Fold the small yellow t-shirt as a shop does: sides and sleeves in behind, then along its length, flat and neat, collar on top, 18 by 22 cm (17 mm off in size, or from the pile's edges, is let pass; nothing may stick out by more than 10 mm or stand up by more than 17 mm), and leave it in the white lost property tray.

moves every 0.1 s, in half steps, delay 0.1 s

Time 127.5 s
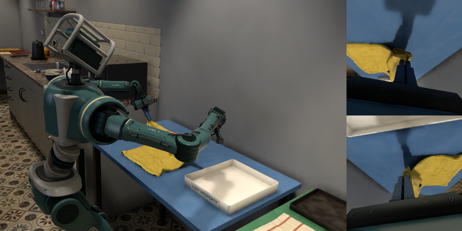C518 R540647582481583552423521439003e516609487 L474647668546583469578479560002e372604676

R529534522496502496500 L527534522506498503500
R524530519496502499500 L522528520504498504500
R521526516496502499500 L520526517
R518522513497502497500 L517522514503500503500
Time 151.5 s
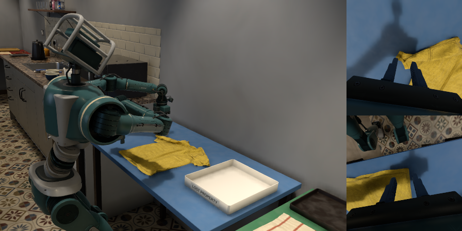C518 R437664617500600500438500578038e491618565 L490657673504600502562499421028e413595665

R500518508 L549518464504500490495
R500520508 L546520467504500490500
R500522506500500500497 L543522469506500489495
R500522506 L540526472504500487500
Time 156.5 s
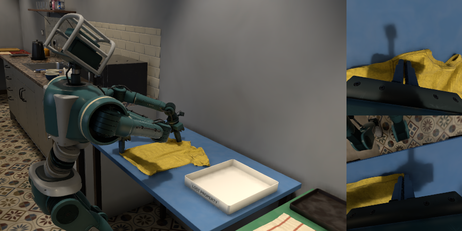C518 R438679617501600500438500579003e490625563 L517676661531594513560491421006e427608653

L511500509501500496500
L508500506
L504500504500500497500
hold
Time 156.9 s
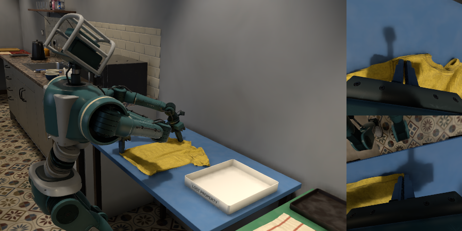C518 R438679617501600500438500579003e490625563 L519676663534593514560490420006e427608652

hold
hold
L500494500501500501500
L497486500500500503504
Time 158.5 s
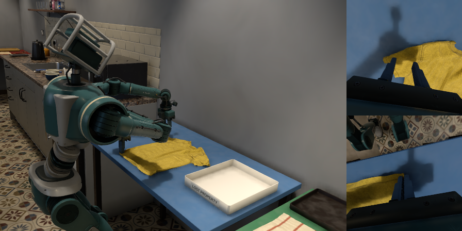C518 R439679617501600500438500579003e490625563 L497663672509600504561498421039e418600661

L456510521497500511500
L464510518497500508500
L476508512497500506500
L484508507497500506500
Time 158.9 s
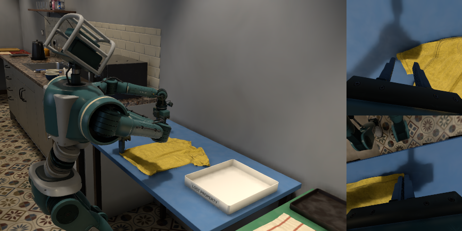C518 R439679617501600500438500579003e490625563 L488665676502600501561500421043e414600664

hold
L499502501
hold
L500500500
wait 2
L501504501
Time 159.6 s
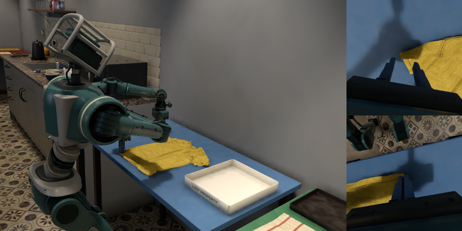C518 R439679617501600500438500579003e490625563 L486666677500600500561500421043e413600664

L500508500
L500518500
L500524500500500500497
L500532500
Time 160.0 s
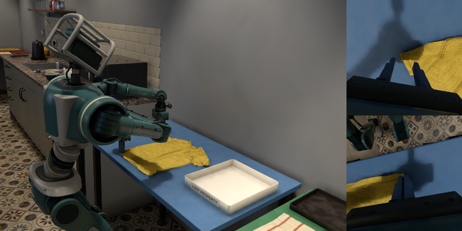C518 R439679617501600500438500579003e490625563 L487668677500600500561500421043e413601664

L499536499
L499534499
L500528500
L500520500
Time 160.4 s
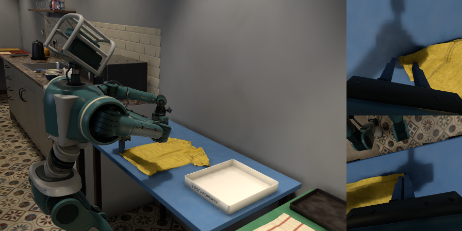C518 R439679617501600500438500579003e490625563 L486675677499600500561500421040e414605664

L500514500
hold
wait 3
L500504500
hold
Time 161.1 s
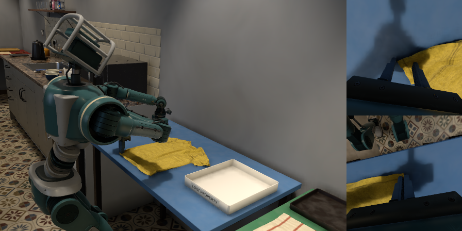C518 R439679617501600500438500579003e490625563 L486677677500600500561500421040e414606663

hold
hold
L500506500
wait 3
L501504499500500500490
L503504494
L506506492501500501480
L506504492
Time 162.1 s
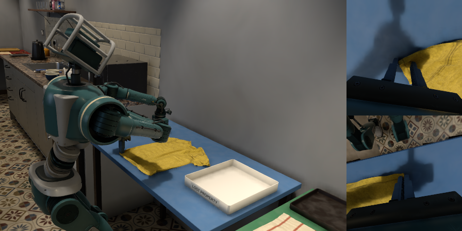C518 R439679617501600500438500579003e490625563 L487677676500600500561500421026e414606663

L504504493501500501490
L506506492500500500490
L506506492500500500494
L506506492499500501495
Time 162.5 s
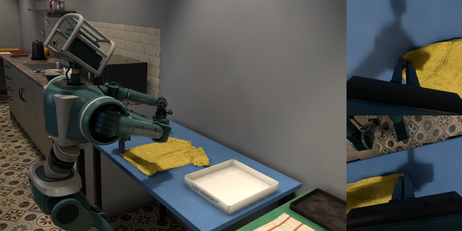C518 R439679617501600500438500579003e490625563 L488677675500600501561500421006e415606662

L504506493
hold
L503506497500500500500
L501506499
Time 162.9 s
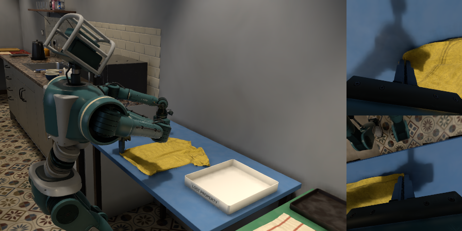C518 R439679617501600500438500579003e490625563 L489677674500600500561500421003e416606662

hold
hold
R501502499 L500498497
R501498499 L500490497
R503494497 L503482497
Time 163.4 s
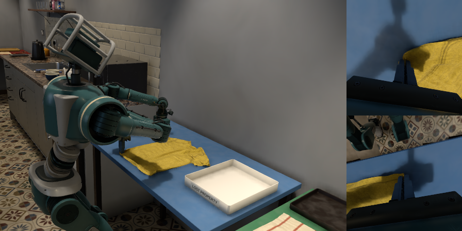C518 R439679617501600500438500579003e490625563 L489677673500600500561500421003e416606662

R503490497 L504476496
R503486497 L507474493
R504486496 L509472492
R506486494 L511470486
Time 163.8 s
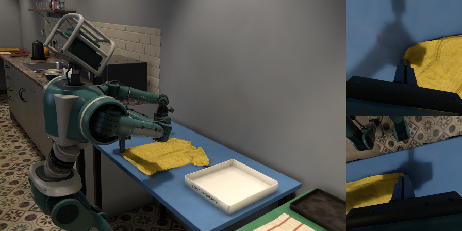C518 R439677617500600500439500579003e491624562 L490672672500600500561500421003e416604662

R506484492 L516468482
R507484490501500501500 L519468476
R509484489503500503500 L522470473
R511484486507500507500 L526472469503500497500
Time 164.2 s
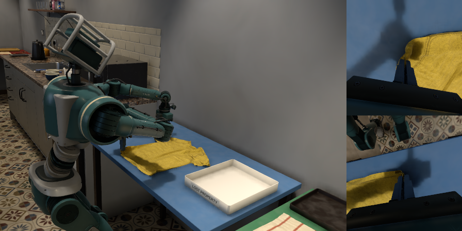C518 R441674615500600501439499579003e493623561 L493666668500600500561500421003e419601661

R512484483513500510500 L530474462504500496500
R513488482515500513500 L532476458504500496500
R514490480515500513500 L537480455503500494500
R514490480515500513500 L539484454503500494500
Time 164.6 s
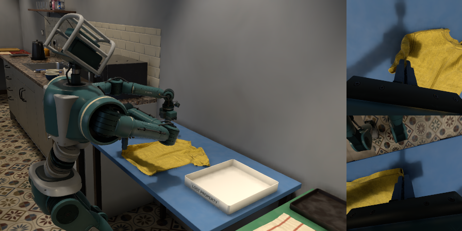C518 R443671611492599510439488578003e499624554 L499660660502600503561501421003e422598658

R516492479515500513500 L539490451503500494500
R514496478515500513500 L539496451504500496500
R516498479517500512500 L539502451504500496500
R516500479517500512500 L539506451503500494500
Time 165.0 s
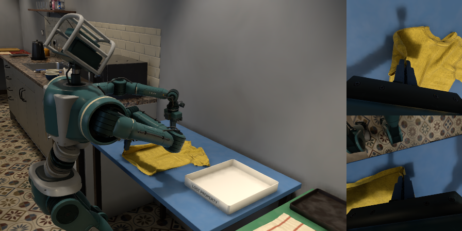C518 R446669607483596521441473576003e505627543 L508658650506600505561501421003e428597652

R514502480515500513500 L536512454503500494500
R513506482515500513500 L533516459503500494500
R513508485515500513500 L532520461503500494500
R510510485515500513500 L529522466504500496500
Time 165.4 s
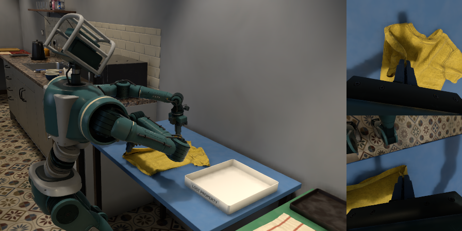C518 R449670603475591532444460572003e509631529 L515661641510599507561500421003e434599645

R510510487514500511500e508508442 L523526469504500496500
R509512489514500511500 L520528475503500494500
R506512492513500510500 L516528479503500494500
R504512493513500510500 L513528485504500496500
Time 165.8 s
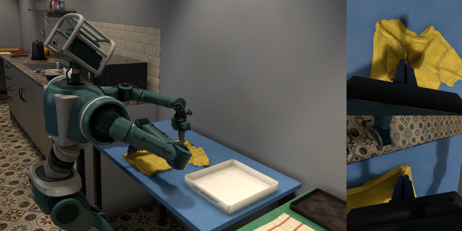C518 R451672600467585541448448567002e511633517 L520666635513599510561500421003e438602639

R506512494511500509500 L510528487503500497500
R504512496510500507500 L507524493501500496500
R501510499510500507500 L503522494
R500510500508500506500 L500522497503500497500
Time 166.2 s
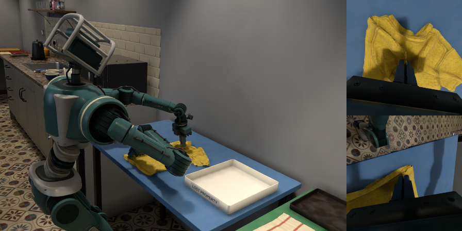C518 R452675599463580547451440563002e510635509 L522672632515598512561500421003e440605636

R501508499507500504500 L500518497
L501510499
R500502500501500501500
hold
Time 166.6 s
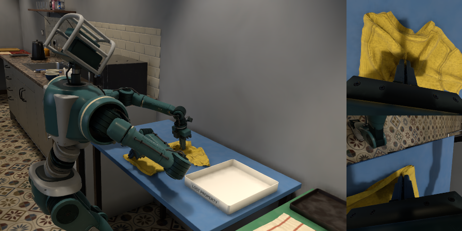C518 R452676599460577550453436560002e509636505 L522675632516598513562500421003e440606636

hold
R501500499 L503500497
R504500496 L504502493
R506500494 L507504490
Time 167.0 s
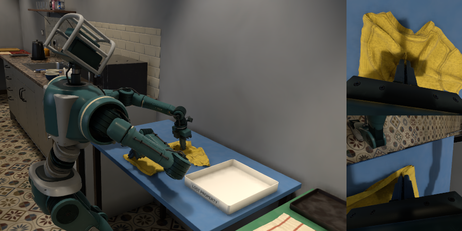C518 R452676599460577550453436560002e509637505 L522675632516598513561500421003e440606635

R503500494 L507504493
R501500496
hold
L500500500
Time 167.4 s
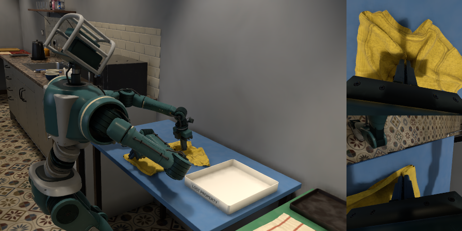C518 R453676598460577551453436560002e509636503 L523675630516598513562500421003e441607633

hold
R500500500500500500509 L501500499500500500511
R499496504 L504500496
R496494507500500500515 L507500490500500500519
R496492507 L509500489
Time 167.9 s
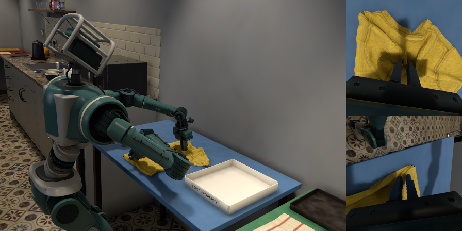C518 R453676598460577550453436560011e509636504 L523675630516598513562500421014e441607632

R496492507 L510500487500500500517
L510498487
L510498487
R504500493 L510496487
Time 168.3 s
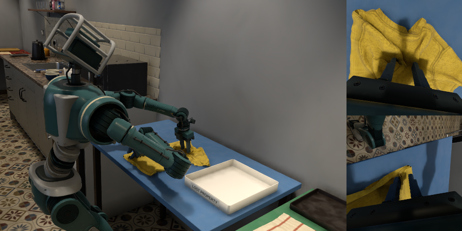C518 R452675600460577551453436560022e509636506 L525675627516598513562500421039e443608628

R509498486 L510496485
R514494480 L512492483
R517492478 L511490486
R513494485 L507492490
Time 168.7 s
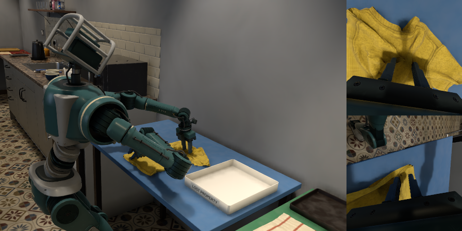C518 R454674597460577550453436560022e510635503 L527674624516598513562500421039e445608624

L503496497
hold
hold
R507488490494500497500 L500482500
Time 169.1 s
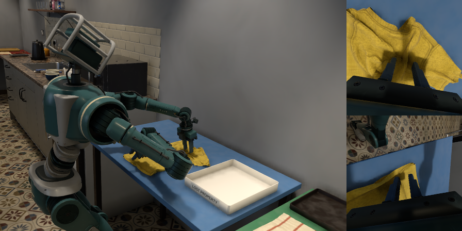C518 R455673595460577551453436560022e510634500 L528673623516598513562500421039e446607621

R517474478489500491504 L499466499
R527466465485500487500 L494456497
R536464454480500486504 L489458494499500501500
R546468444482500487500 L479468495497500503500
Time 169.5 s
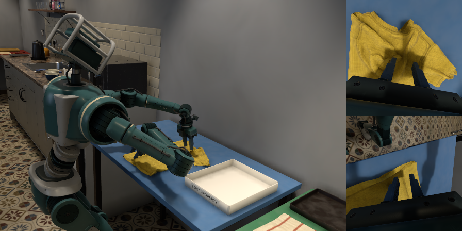C518 R458669591464582546450442564026e512630500 L528668623516598513562500421039e445604624

R553476440485500487503 L467482498496500504500
R563482436486500489500 L455492502496500507500
R567482434485500490503e501450438 L446494505496500507500
R574484436485500490500 L438494502494500506500
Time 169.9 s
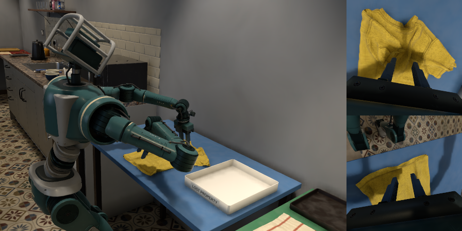C518 R469663579472589536445455570032e514621491 L522663623513599511561500421039e441600633

R574488439486500489503 L434494501494500506500
R574492444486500489500 L434494495496500507500
R569494453486500489500 L438496488496500507500
R565496467485500490500 L442498478496500507500
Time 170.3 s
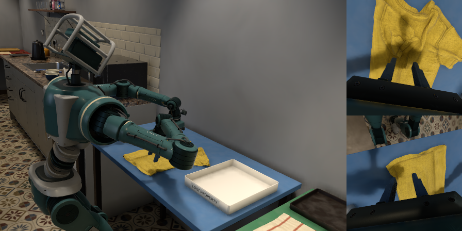C518 R485660566479594527442466574038e513612478 L508661623510599507561500421039e434598646

R564500480485500490500 L447498471494500506500
R569502494486500489500 L447496463494500506500
R578502505486500489503 L443496455496500507500e484486515
R586502517486500489500 L438496451497500506500
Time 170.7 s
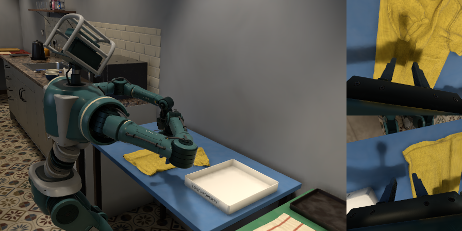C518 R499660561486598517440478577038e513610477 L497661617506600504561500421039e429597652

R590500524486500489500 L437496450497500506500
R593500530486500489500e519494557 L437498450496500504500
R591500537486500489500e519492565 L438498451496500504500
R581502541489500489500e516494568 L444498454496500504500
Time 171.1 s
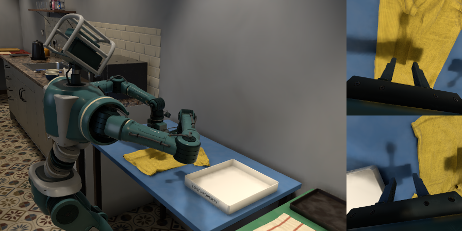C518 R517660566493600507439491579041e516610487 L484660607503600502561500421039e426594654

R572502545492500491500 L453498454497500506500
R566504548494500494500 L467500443
R560506550 L483504430
R557508553 L500508414
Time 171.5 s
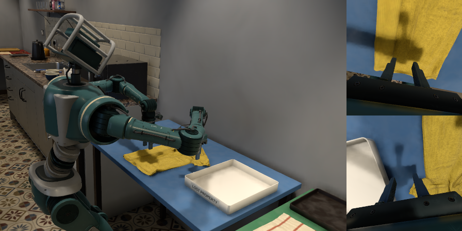C518 R532661575499600500439500579041e519609501 L474660596500600500561500421039e426594654

R553508552 L513510407
R545510546 L521510407
R539512540 L528510414
R532512533 L534512420
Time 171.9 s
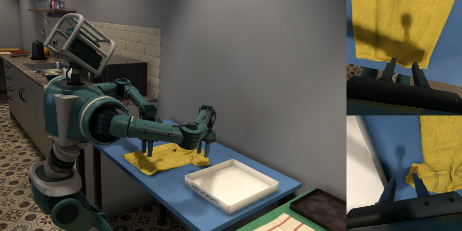C518 R543662585499600499439500579041e519609515 L475662578499600500561501421039e437596641

R527512527501500499500 L535514427
R517512520 L530512442
R510510513 L523508461
R504504507 L512504480
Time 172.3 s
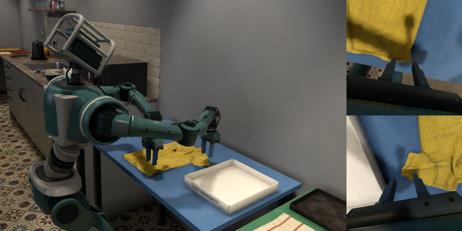C518 R549665591499600500439500579041e517610523 L482664563499600500561501421039e444599627

hold
hold
hold
hold
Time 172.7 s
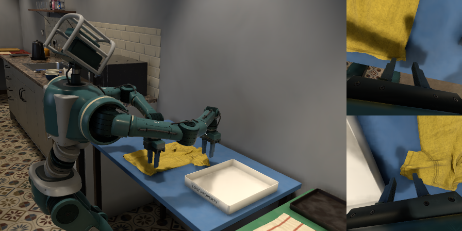C518 R549665592499600500438500579041e517610524 L483665560499600500561501421039e445599624

R497500506
R491500514501500499500
R481500527
R474498536503500497497e497496520
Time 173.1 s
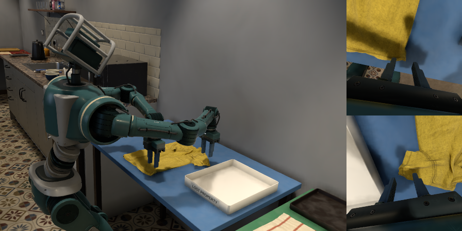C518 R548665593500600500439500579041e517610525 L484665560499600500561500421039e445599624

R465498548503500497500e494492525
R461498555504500496496e492498535
R455500563504500496500e487504541
R452500569504500496500e482506548
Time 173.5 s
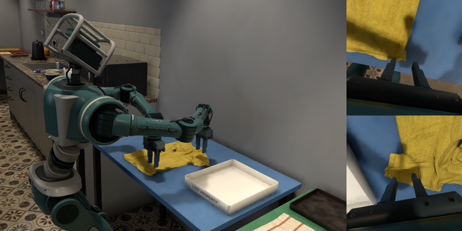C518 R541665604503600502439500579036e516609530 L483665560499600500561500421039e445599624

R451500573507500496500e481504549
R450502574507500496497e478502552
R448506573504500496500e474498556
R454506567504500496500
